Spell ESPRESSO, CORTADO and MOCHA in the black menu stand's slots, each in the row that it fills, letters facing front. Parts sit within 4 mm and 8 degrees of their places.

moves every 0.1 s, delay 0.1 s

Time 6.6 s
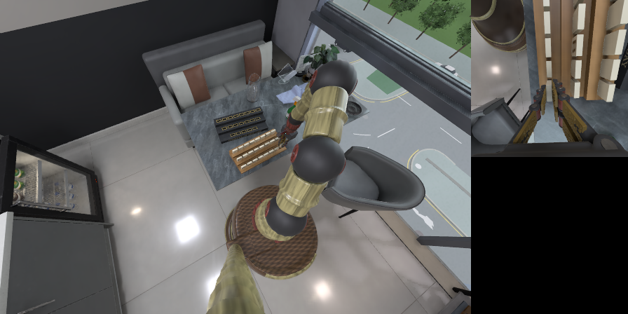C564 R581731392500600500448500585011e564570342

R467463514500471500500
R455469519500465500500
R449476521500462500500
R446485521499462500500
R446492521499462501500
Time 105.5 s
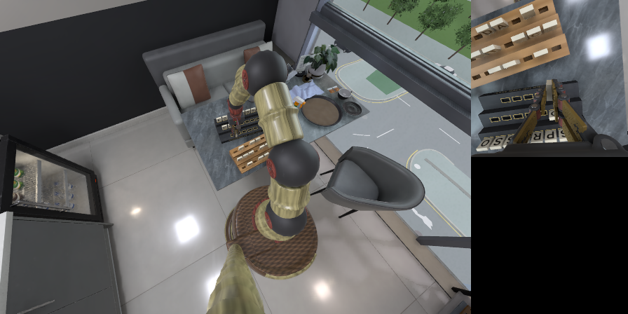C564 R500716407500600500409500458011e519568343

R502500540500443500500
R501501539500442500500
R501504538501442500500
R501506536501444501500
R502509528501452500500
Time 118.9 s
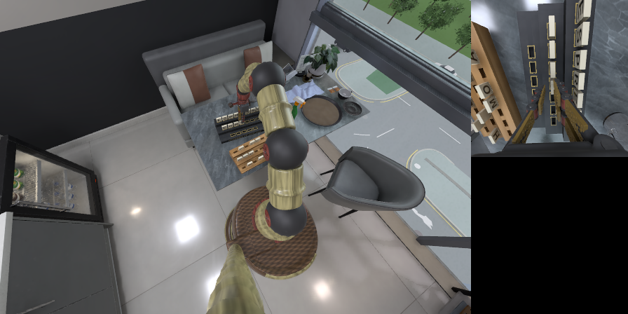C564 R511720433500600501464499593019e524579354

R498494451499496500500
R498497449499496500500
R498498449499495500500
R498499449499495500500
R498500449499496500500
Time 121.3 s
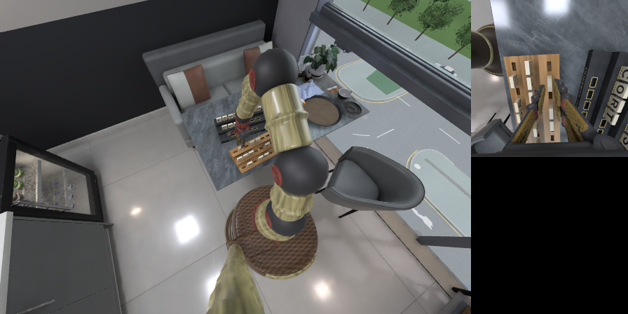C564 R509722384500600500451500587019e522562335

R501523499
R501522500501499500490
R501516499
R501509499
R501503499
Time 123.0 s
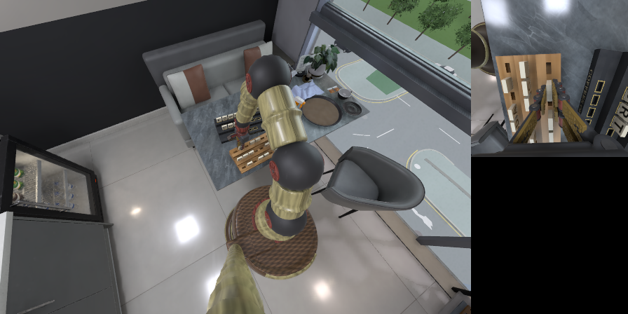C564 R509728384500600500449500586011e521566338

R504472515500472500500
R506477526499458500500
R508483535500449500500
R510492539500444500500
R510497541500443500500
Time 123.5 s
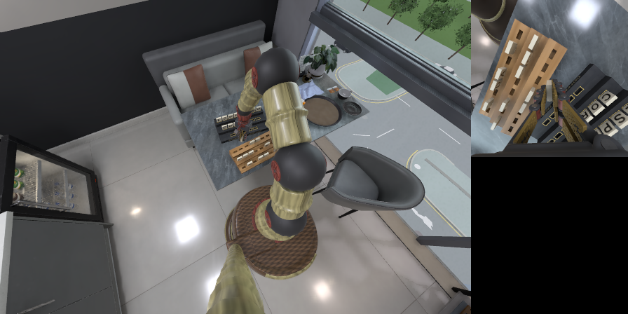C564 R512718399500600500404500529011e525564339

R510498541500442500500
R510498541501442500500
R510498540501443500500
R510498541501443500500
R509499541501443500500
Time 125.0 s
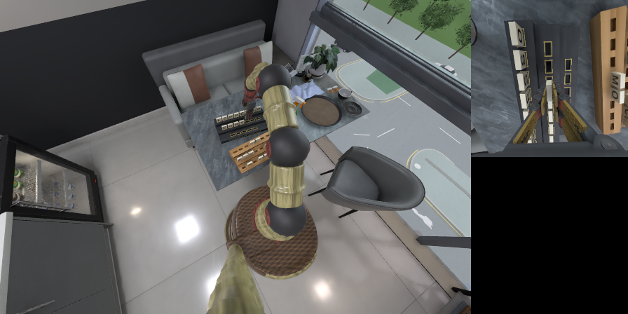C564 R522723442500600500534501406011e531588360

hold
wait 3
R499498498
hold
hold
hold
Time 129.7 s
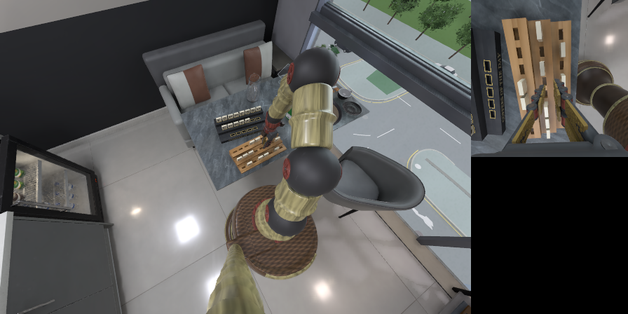C564 R550725381500600501548501412019e547562335

R506512486
R502507494
R500503497
R500500499
hold
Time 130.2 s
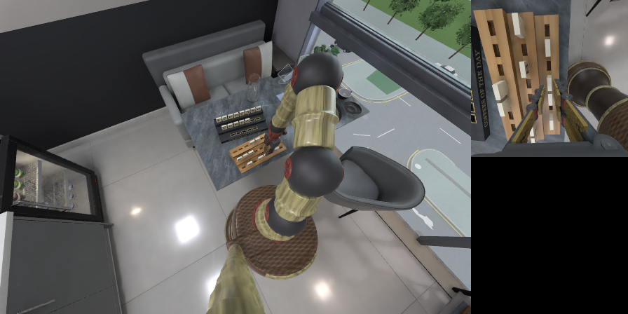C564 R553730375499600500549501413019e548564336

hold
hold
R499508499
R499517499
R499523499
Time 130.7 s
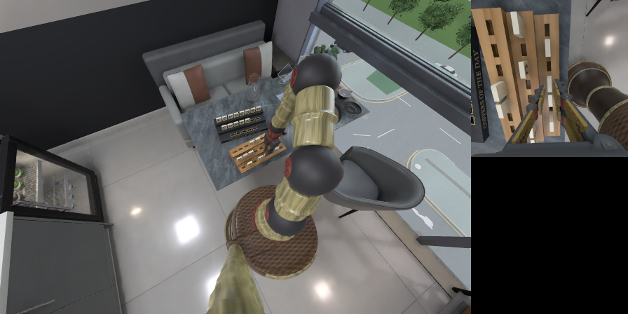C564 R552734376500600500549500413019e549567339

R500521501500500500490
R500516498
R500509498
R500502499
hold
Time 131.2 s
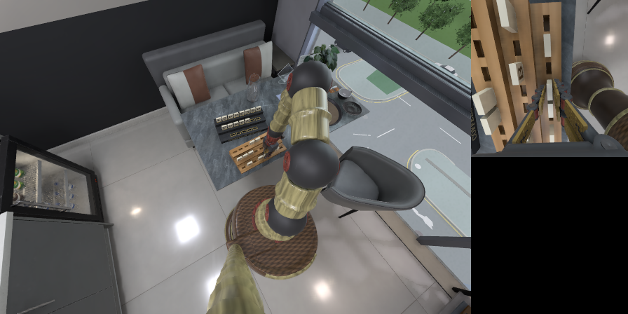C564 R552742375499600500549500413012e549574343

hold
hold
R500499499500499499497
Re500499507
R499498499501500500500
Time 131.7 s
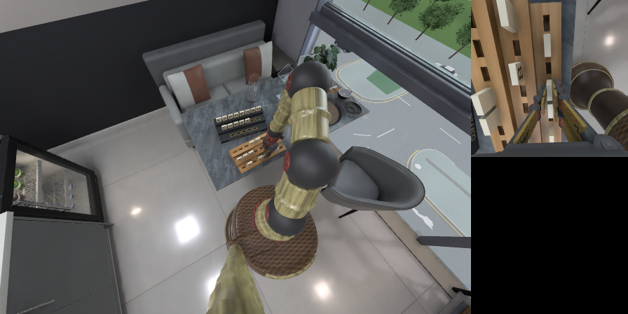C564 R553742376500600500550500413011e549573343

hold
hold
R500496499
R500492500
R500483500500501500500
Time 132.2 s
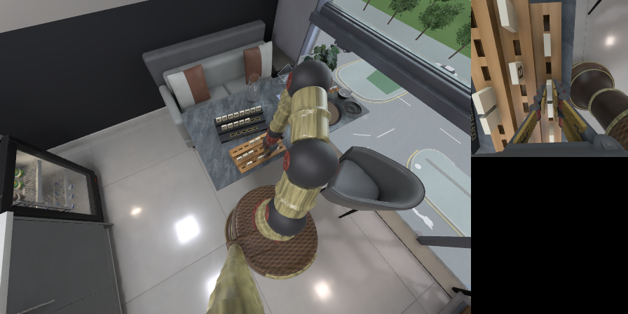C564 R552741376500600500549500413011e549572343

R500474501500503500500
R497466507500514500500
R495462515500527500500
R491460527500541500500
R489462537499551500500
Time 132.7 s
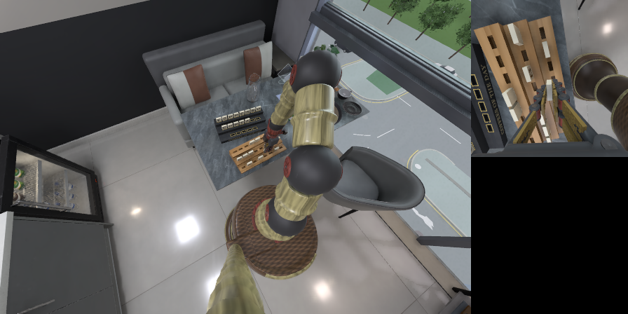C564 R551724382500600501516501401011e546561336

R487468543499555500500
R487477543500556500500
R487486543501557500500
R487493543501557500500
R487497544501556501500
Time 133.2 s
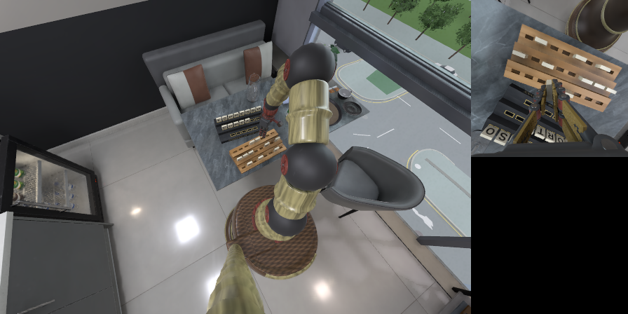C564 R544714404500600500426500433011e542562340

R487499543501556501500
R488498543501557500500
R488498543500557500500
R487500543501556500500
R487503542501556500500
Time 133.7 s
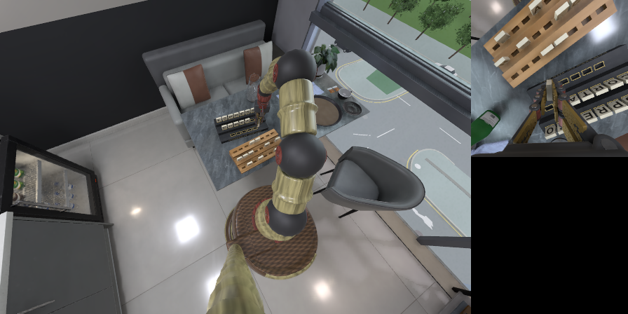C564 R538714427500600500404500527011e539573351

R487506541501556500500
R488509539501555500500
R490512531501547500500
R493513521501537500500
R497511510501522500500
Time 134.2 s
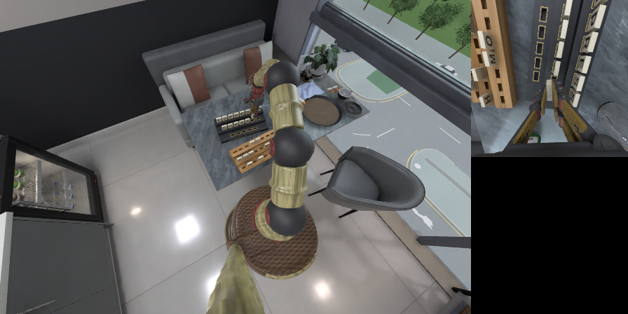C564 R532720445500600499459501591011e536587361

R499508503502509500500
R500504499
hold
R500499499
R500499499500500500500
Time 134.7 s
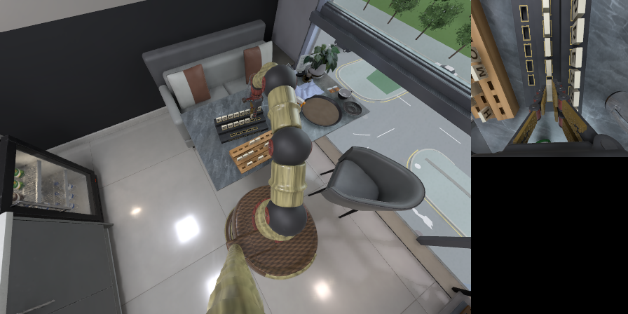C564 R532723446500600501466499594011e536590362

hold
hold
R499504499
R499510499
R499513498
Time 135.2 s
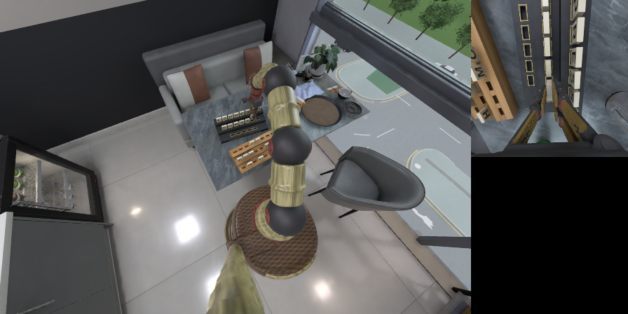C564 R532725446500600500466500594011e536592363

R500511499
R500508499
R500507498
R500506499
R500504499
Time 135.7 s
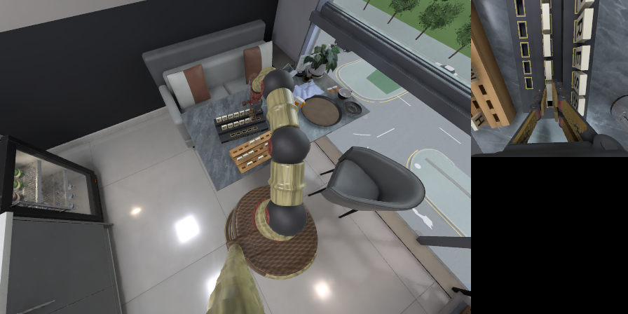C564 R532731446500600500466500594011e536595364

R499501499
hold
hold
R500499499500500500508
hold
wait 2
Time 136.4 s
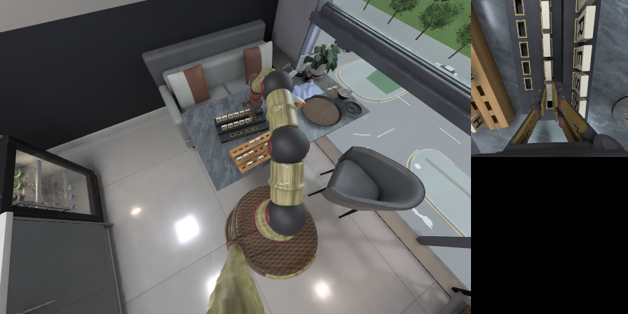C564 R532732446501600500466500594011e536596365

hold
hold
hold
hold
hold
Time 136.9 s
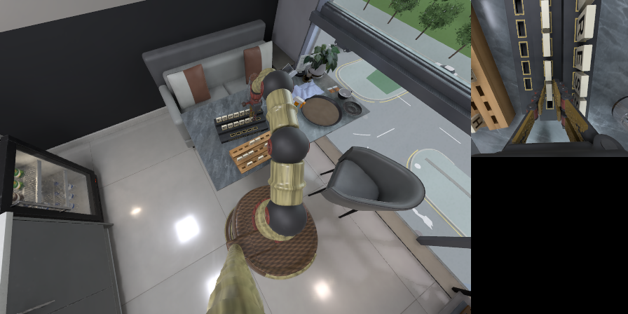C564 R532732446500600500466500594019e536596364

hold
hold
R499496498
R499492498
R500483498
R500474497
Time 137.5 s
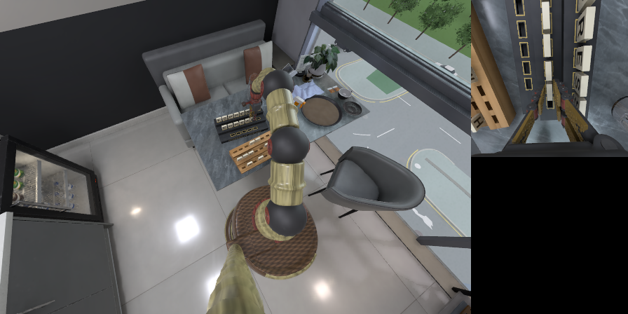C564 R532730446500600500466500594019e536594363

R499470489500499500500
R498472478500498500500
R497481462500497500500
R496489450499496500500
R495496442499495500500
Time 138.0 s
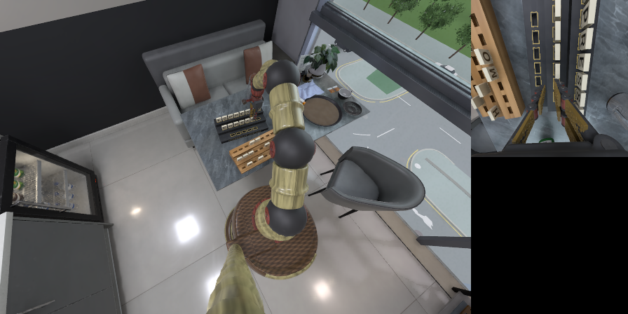C564 R531719435500600501463499593019e535578354

R495498442499494500500
R496499441499494500500
R496499442499494500500
R496501447499495500500
R497502455499496500500
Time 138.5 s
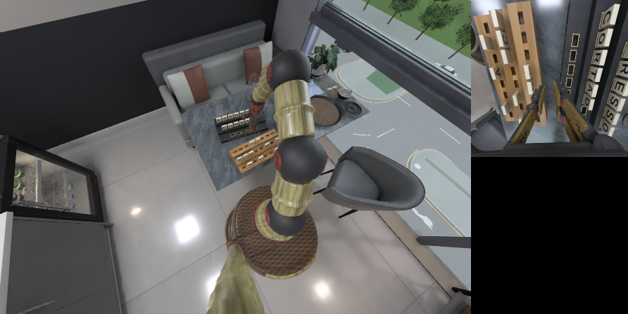C564 R529719406500600501454499589019e534565341

R498504470499497500500
R499504484
R500502494
R500501498
hold
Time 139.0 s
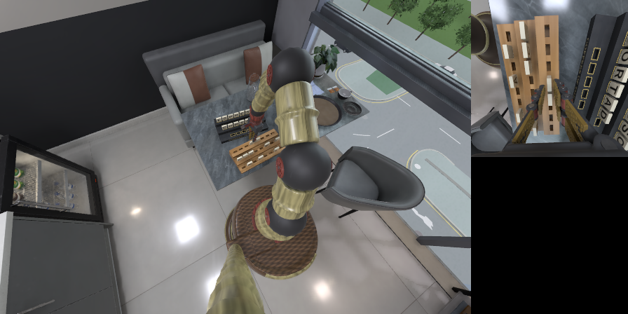C564 R528721395500600500451500587019e533563339

hold
hold
R501507499
R501517499
R501523499
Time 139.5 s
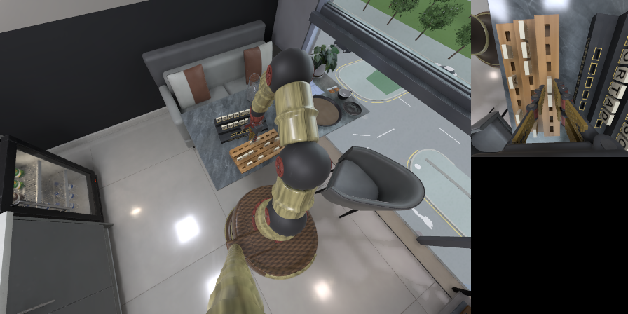C564 R528725395500600500451500587019e533566342

R500522500500500500490
R500516499
R500509499
hold
hold
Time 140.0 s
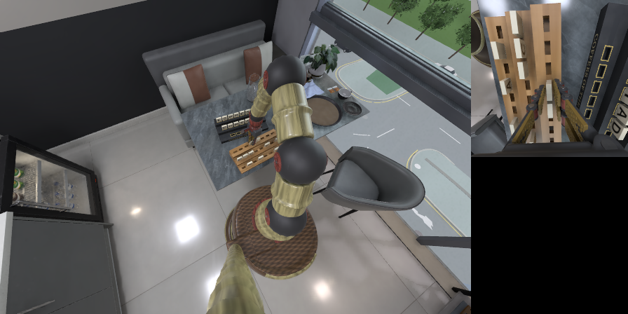C564 R528732395500600500451500587015e533572345

hold
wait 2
R501499499500500500497
hold
hold
R500499499
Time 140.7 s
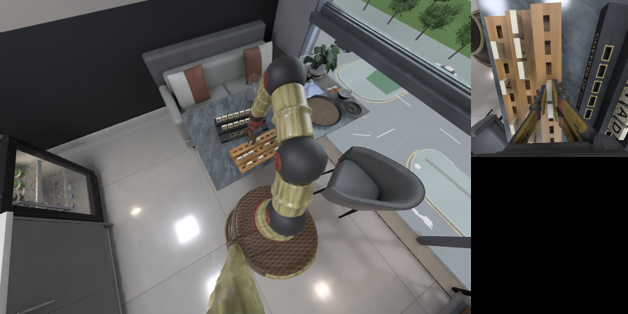C564 R529732395500600500451500587011e533572345

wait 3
R500500499
hold
hold
R500498499
R500494500
R500485500500499500500
R501475501500496500500
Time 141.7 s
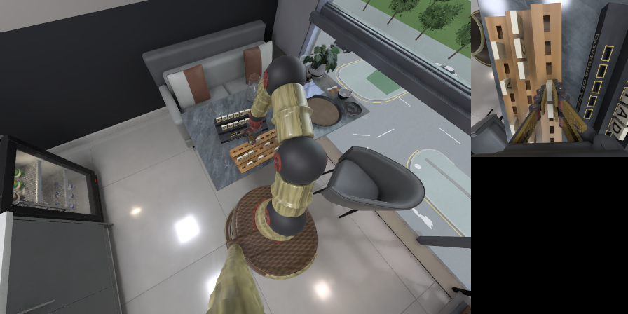C564 R528731395500600500451501587011e533570344

R502468506501485501500
R504466513500472501500
R507470524500459500500
R509476533500449500500
R510486538500444500500
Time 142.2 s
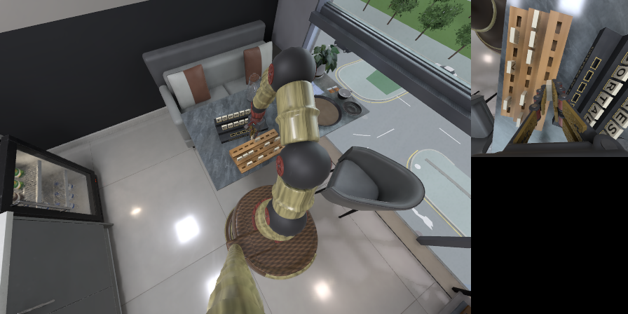C564 R530717403500600501417500556011e535564341

R510493539500443500500
R510497538500442499500
R511498538501442500500
R511498538501443500500
R510499538501443500500
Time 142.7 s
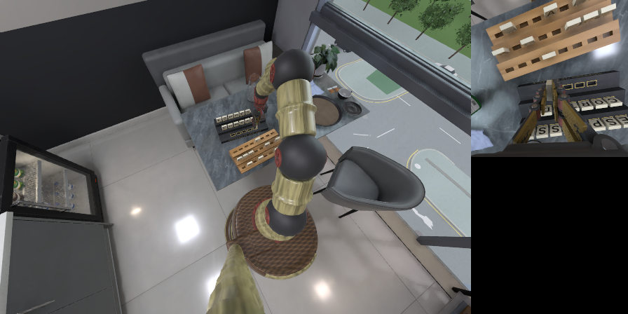C564 R536714423500600500409500459011e538572350

R509500538501442500500
R510503538501442500500
R510506537501443500500
R509509535501445500500
R507512527501452500500
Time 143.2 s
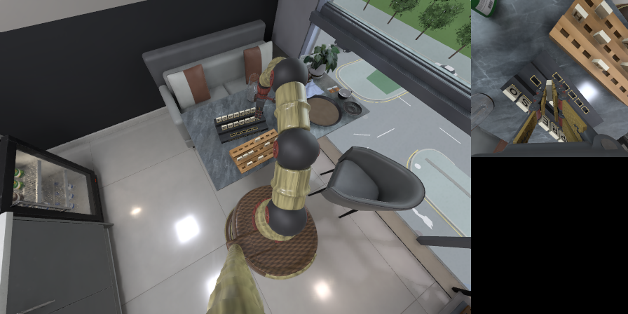C564 R541717443500600500488500401011e541585360

R505513518501462500500
R502511508501477500500
R500508502
R499504499501498500500
hold
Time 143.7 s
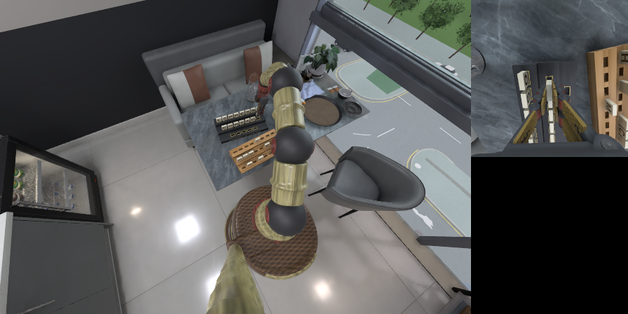C564 R543723450500600500533500406011e542593363

R500499499
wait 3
R499498498
hold
R499498498
R499497498
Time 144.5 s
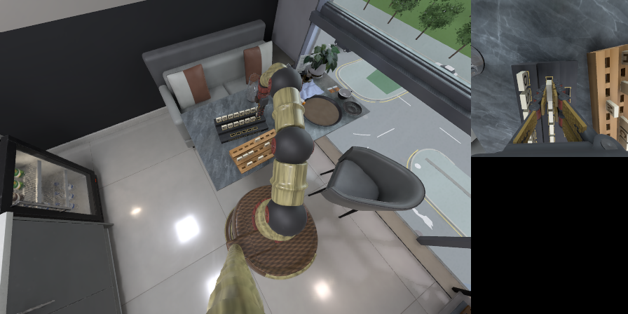C564 R543723450500600500534500406011e542593364

hold
hold
hold
R499504499
R500510499
R500513498
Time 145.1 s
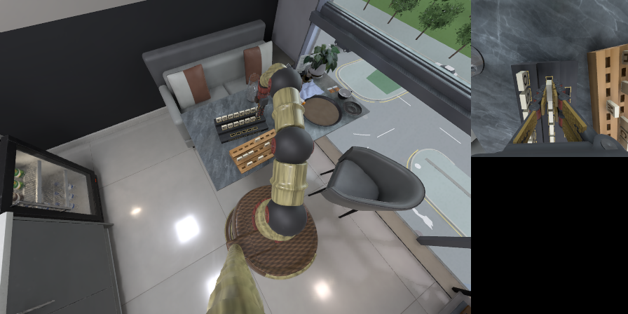C564 R542726450500600500534500406011e542595364

R500510499
R500508499
R500507499
R500505499
R499504499
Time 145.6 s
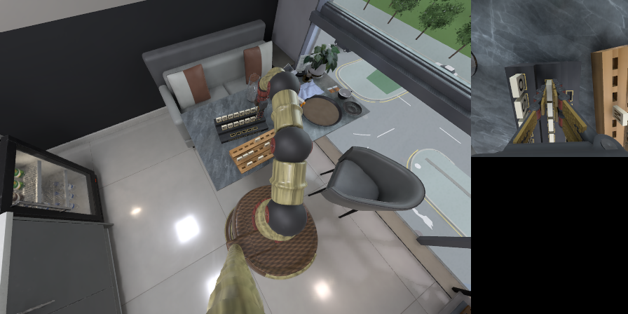C564 R543731450500600500534500406011e542598365

R499501499
hold
hold
R499499498500500500508
hold
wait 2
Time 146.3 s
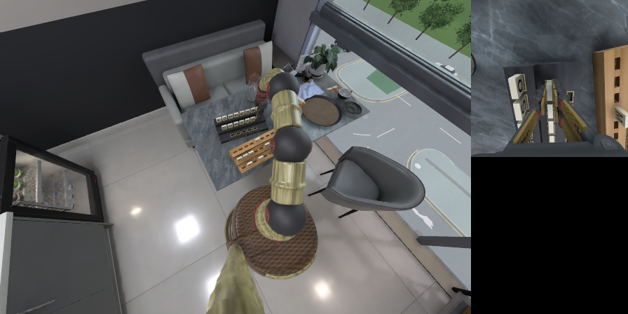C564 R543731450500600500534500406011e541599366

hold
R500498499
hold
hold
hold
hold
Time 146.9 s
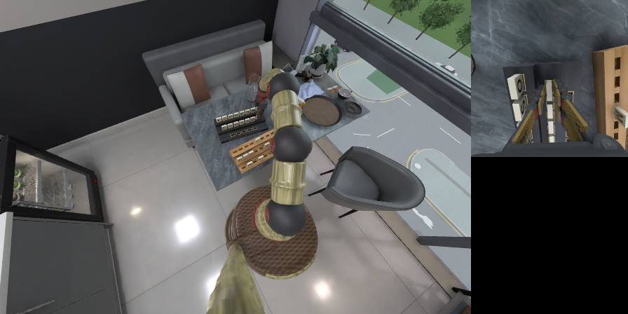C564 R543732450500600500534500406019e542599366

hold
hold
R500498499
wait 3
R500496499
R500492499
R499482499
R499474497
R498470489501499500500
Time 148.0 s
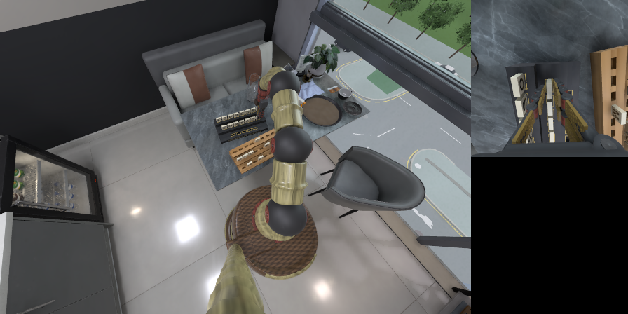C564 R543726449500600500534500406019e542594364

R498473477500498500500
R496481463500496500500
R495489453500495499500
R494496445499495499500
R494497443499495500500
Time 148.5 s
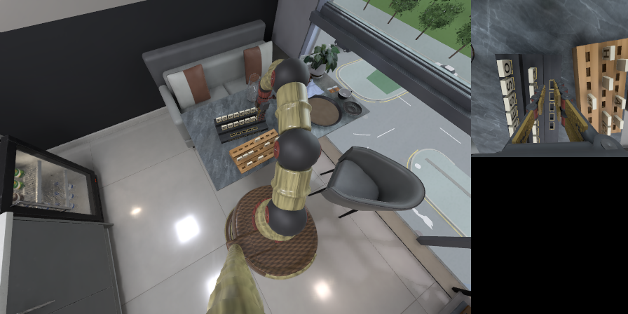C564 R541718431500600501540501408019e540577353

R494499442499494500500
R494499444499494500500
R495501449499495500500
R496502457499496500500
R497504470499497500500
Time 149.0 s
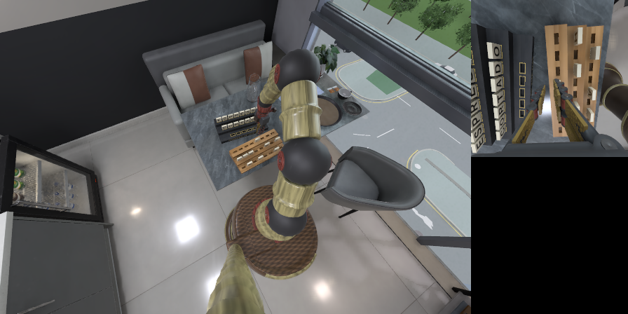C564 R539719405500600501548501412019e539566342

R498503485
R500502494
R500501498
hold
hold
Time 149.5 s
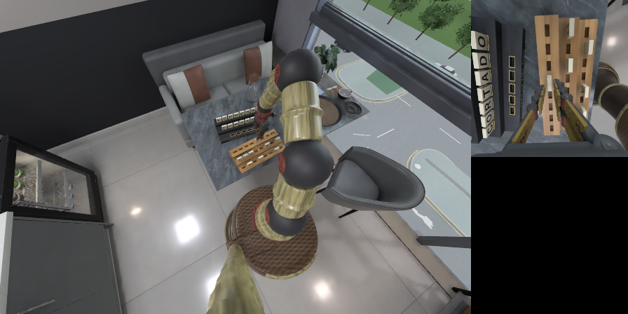C564 R538721401500600500549500413019e539566341

hold
R501507499
R501517500
R501523499
R500521500500500500490
R500516498
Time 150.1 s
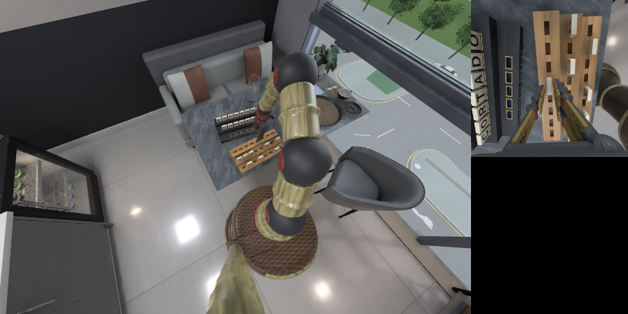C564 R538728401500600500549500413019e539571346

R500509498
R500502499
hold
hold
hold
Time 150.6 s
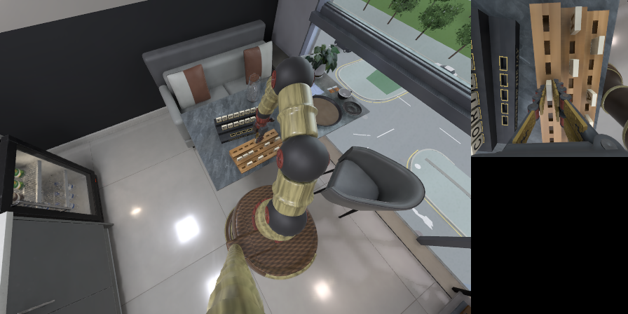C564 R538732401500600500549500413012e539573347

hold
R500499499500500500497
hold
hold
R500497499
R500494499
